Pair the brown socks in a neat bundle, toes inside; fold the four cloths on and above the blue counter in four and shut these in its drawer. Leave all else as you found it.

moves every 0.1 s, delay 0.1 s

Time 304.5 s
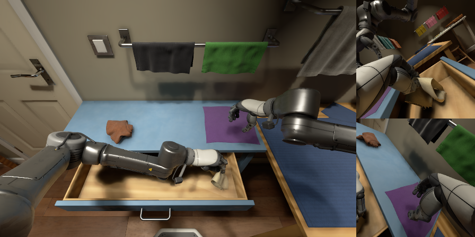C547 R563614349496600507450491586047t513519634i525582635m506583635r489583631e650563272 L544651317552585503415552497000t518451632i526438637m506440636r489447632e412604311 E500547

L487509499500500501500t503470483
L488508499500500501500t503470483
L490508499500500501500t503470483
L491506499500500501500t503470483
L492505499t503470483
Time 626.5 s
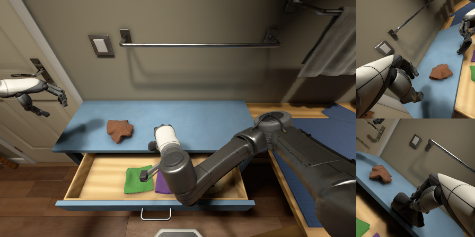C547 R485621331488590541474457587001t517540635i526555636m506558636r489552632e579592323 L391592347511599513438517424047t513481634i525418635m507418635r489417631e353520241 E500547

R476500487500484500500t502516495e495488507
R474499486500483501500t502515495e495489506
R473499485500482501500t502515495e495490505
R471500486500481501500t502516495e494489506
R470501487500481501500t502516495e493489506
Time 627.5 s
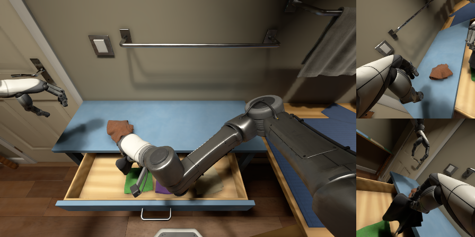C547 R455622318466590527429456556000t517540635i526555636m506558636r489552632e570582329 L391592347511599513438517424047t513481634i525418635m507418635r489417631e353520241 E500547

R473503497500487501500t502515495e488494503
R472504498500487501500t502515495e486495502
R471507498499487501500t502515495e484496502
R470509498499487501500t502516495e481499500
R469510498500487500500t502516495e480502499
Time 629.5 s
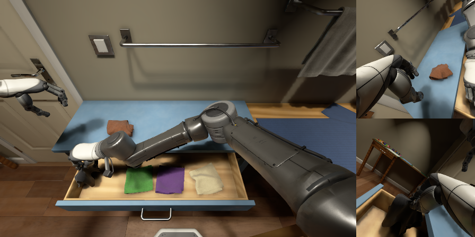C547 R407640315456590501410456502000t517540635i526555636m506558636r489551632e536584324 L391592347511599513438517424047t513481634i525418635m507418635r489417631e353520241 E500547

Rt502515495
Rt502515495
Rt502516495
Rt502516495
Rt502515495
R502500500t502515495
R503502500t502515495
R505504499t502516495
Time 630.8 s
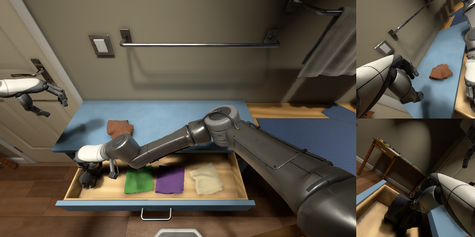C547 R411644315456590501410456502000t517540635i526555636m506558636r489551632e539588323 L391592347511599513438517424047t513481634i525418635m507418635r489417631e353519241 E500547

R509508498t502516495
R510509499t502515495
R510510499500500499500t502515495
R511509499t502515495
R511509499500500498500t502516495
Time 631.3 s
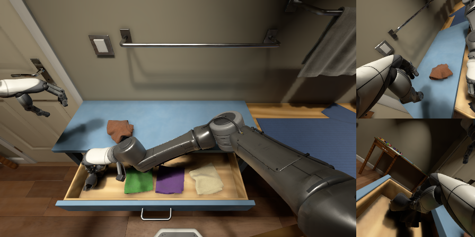C547 R415649315456590501410456502000t517540635i526555636m506558636r489551632e544593322 L391592347511599513438517424047t513481634i525418635m507418635r489417631e353520241 E500547

R512510499500500498500t502516495
R512511500500500498500t502515495
R512510499500500498500t502515495
R510508499500500498500t502516495
R509508499500500498500t502516495
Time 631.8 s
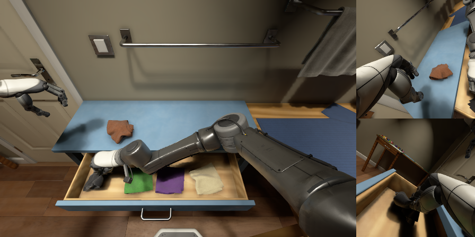C547 R421655315459591501409459502000t517540635i526555636m506558636r489551632e548594322 L391592347511599513438517424047t513481634i525418635m507418635r489417631e353519241 E500547

R508507499500500498500t502516495
R507505499500500498500t502516495
R505503499t502516495
Rt502516495
Rt502516495
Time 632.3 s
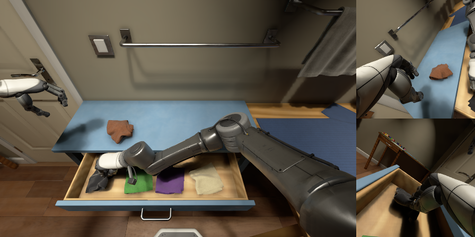C547 R425659315462593501407462503000t517540635i526555636m506558636r489551632e549594322 L391592347511599513438517424047t513481634i525418635m507418635r489417631e353520241 E500547

Rt502516495
Rt502516495
R502500500t502516495
R504501500t502515495
R507503500t502515495
R508505499t502516495
R509507499t502516495
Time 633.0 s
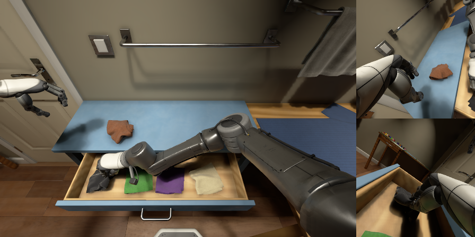C547 R426660316462593501407462503000t517540635i526555636m506558636r489551632e551595322 L391592347511599513438517424047t513481634i525418635m507418635r489417631e353520241 E500547

R509507500t502516495
R509507500t502515495
R509508500t502515495
R508508500t502516495
R507507500500500499500t502516495
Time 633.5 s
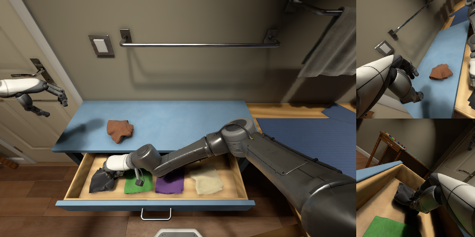C547 R430664316462593501407462503000t517540635i526555636m506558636r489551632e555599320 L391592347511599513438517424047t513481634i525418635m507418635r489417631e353520241 E500547

R507507499t502516495
R507507499500500498500t502516495
R506507500t502516495
R504505500500500498500t502516495
R503504499t502516495
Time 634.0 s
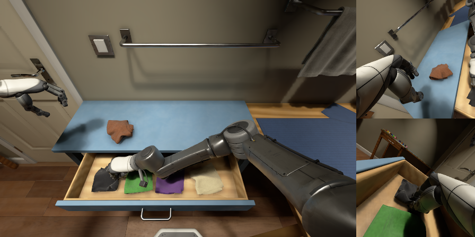C547 R433669316464593501407464503000t517540635i526555636m506558636r489551632e556600320 L391592347511599513438517424047t513481634i525418635m507418635r489417631e353520241 E500547

R502501499t502516495
Rt502516495
Rt502516495
Rt502516495
Rt502514496i498494498m500495498r500501500
Rt501510497i498497498m500496498r500503500
R503500499500500499500t500503499i499503499m500501499r500508500
Rt500500499i500507500m500502499r500508500
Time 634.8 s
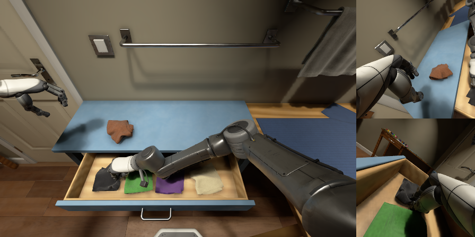C547 R434669316466594501406466503001t517540635i525555636m506558636r489553632e556600320 L391592347511599513438517424047t513481634i525418635m507418635r489417631e353520241 E500547

R503500499500500499500t500502499
R503499499t500500499i500503499
R504499500500500499500t500498499i500501499m500502500r500503500
R504498500t500497500i500501500m500503500r500503500
R504497499500500498500t499496500i500502500m500505500r500504500
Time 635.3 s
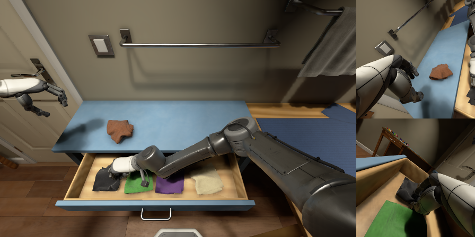C547 R436670316467595501406467503005t517540634i525562635m506562635r489561631e556598321 L391592347511599513438517424047t513481634i525418635m507418635r489417631e353520241 E500547

R505497499i500502500m500503500
R505496499500500498500t499496500i500504500m500503500r500504500e496487507
R505495499500500498500
R504494499500499498500t499497500i500504500m500503500r500504500
R504494499500500498500t500497500
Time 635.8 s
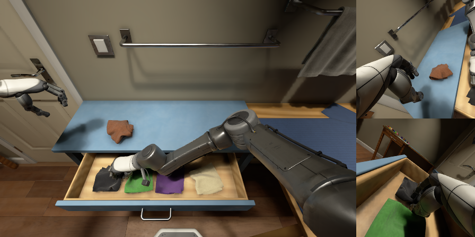C547 R438668316471596501404471503015t516535634i525567635m506566635r489567631e556593324 L391592347511599513438517424047t513481634i525418635m507418635r489417631e353519241 E500547

R504492499500500498500t499497500i500503500m500503500r500503500
R503490499500500498500r500502500
R503488499500500498500t499497500i500503500m500503500r500503500
R502484499500500498500
R502481499t499497500i500503500m500503500r500503500
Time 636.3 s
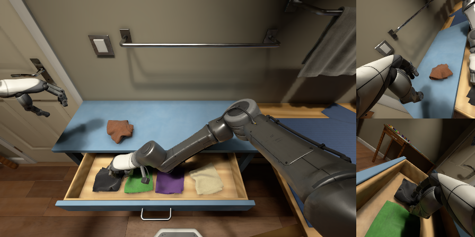C547 R439663316474597501403474503024t515531634i525571635m506571635r489571631e555585327 L391592347511599513438517424047t513481634i525418635m507418635r489417631e353520241 E500547

R503480499500500499500
R503479499t499497500i500503500m500503500r500503500
R503477498
R503475497500501500500t499497500i500503500m500503500r500503500
R504473497500503500500
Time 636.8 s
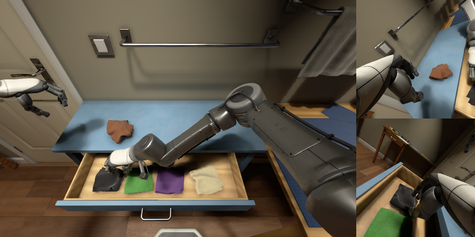C547 R440652316475597501403475503032t515527634i525575635m506575635r489575632e555574331 L391592347511599513438517424047t513481634i525418635m507418635r489417631e353520240 E500547

R504472496500503500500t499497500i500503500m500503500r500503500e499472506
R503472495500503500500t500499500i500501500m500501500r500501500e497473505
R503476496500503500500t499497500i500503500m500503500r500503500
R503480497t499497500m500503500r500503500
R502487497500501500500
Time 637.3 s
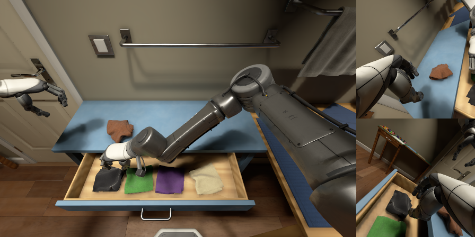C547 R442639314476597502403475508039t514523634i525579635m507579635r488579632e555561334 L391592347511599513438517424047t513481634i525418635m507418635r489417631e353520241 E500547

R501494498
hold
hold
R499505500m500499500r500499500
R497512500500499500500t500501500i500499500m500498500r500498500
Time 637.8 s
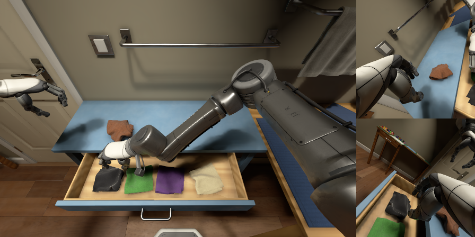C547 R442637314476597502403476509042t514522634i525580635m507580635r488581632e555558335 L391592347511599513438517424047t513481634i525418635m507418635r489417631e353520241 E500547

R496518500500498500500t500505500i500498500m500499500
R495521501500498501500t500502500i500499500m500499500r500498500
R495523501500497501500t500502500i500499500m500499500
R494524501500497501500t500506499i499496500m500497500r500498500
R494525501500498501500t500500499i499500500m500501500
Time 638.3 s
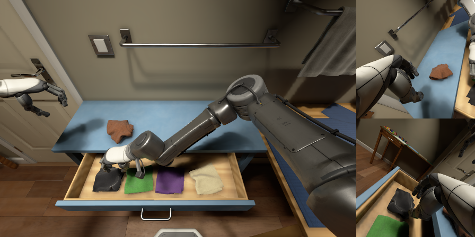C547 R439648315475597501403475505037t514525634i525578635m506578635r488578632e554568333 L391592347511599513438517424047t513481634i525418635m507418635r489417631e353520240 E500547

R495525501500498501500t500504500i500498500m500499500r500498500
R496522500t500498501m500499500
R498519500t500501500m500499500
R499517499501500501500t500498500m500498500
R500516499m500499500
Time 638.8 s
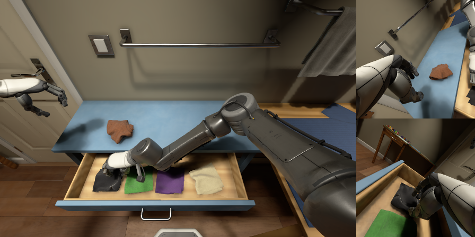C547 R436660315474597500403474503032t515527634i525575635m506577635r489576632e552581329 L391592347511599513438517424047t513481634i525418635m507418635r489417631e353520240 E500547

R500514499
R501513500500500501500
R501510499
R500507499500500501500t500501500i500499500m500498500r500498500
R499503499500500502500t500503500m500499500r500496500
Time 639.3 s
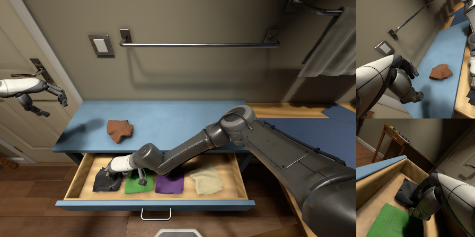C547 R436667315473596501404473502033t515526634i525575635m506576635r489576632e553590325 L391592347511599513438517424047t513481634i525418635m507418635r489417631e353520241 E500547

Rt500507499i500496500m500498500r500495500
R500500500500500502500t500502500i500498500m500498500r500499500
R499500499500500503500t500501500m500499500r500498500
R499500499500500503500t500505499i500497499m500498499r500496500
R499499499501500503500t500501500i500497500m500497500r500497500
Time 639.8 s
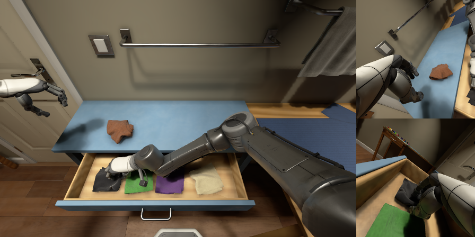C547 R435668315469595500405469502026t515530634i525572635m506573635r489571632e554594323 L391592347511599513438517424047t513481634i525418635m507418635r489417631e353519241 E500547

R499499499501500503500t500499500i500500501m500500501r500498500
Rt500502500i500499500m500499500r500498500
R501500499500500502500t500509498i499495498m500498499
Rt501509498m500497499r500498500
Rt500506498
